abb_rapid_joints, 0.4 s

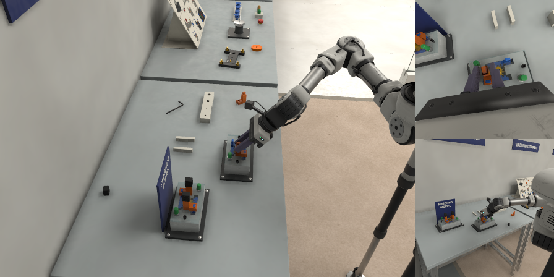R joints 66 99 -92 132 -123 64 71, 742 14 98, 65 7 -76, 10 -99 -1, 24. Torso joints 624. Base. Camera 646 992 952, 15 -75 -64, -98 -20 0
MoveAbsJ [66.3,99.1,-91.8,132.0,-122.6,64.3,70.8], vmax, fine, tool0;
g_MoveTo 23.7;
Set_torso [624.4];
Set_base [0.0,0.0,0.0];

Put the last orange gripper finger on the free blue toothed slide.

MoveAbsJ [70.9,101.5,-86.2,130.8,-114.2,62.5,62.8], vmax, fine, tool0;
g_MoveTo 59.7;
Set_base [-0.1,0.0,0.0];
